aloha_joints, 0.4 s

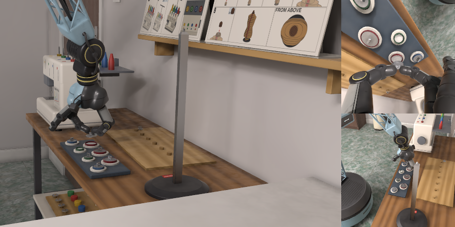R joints 28 54 37 109 -30 21 -121, 709 90 59, 10 31 -94, -80 59 11, 5, tips 0 -15 158, 30 116 164, 0 13 161, -30 117 164. Torso joints 505. Camera 507 -1286 418, 31 93 -21, 95 -31 4
[0.490, 0.949, 0.641, 1.903, -0.522, 0.367, -2.106, 0.03, 0.000, -0.015, 0.158, 0.030, 0.116, 0.164, 0.000, 0.013, 0.161, -0.030, 0.117, 0.164, 0.505]

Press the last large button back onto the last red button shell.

[0.473, 0.979, 0.617, 1.894, -0.537, 0.340, -2.101, 0.00, 0.000, -0.014, 0.157, 0.030, 0.116, 0.164, 0.000, 0.011, 0.159, -0.030, 0.120, 0.161, 0.505]
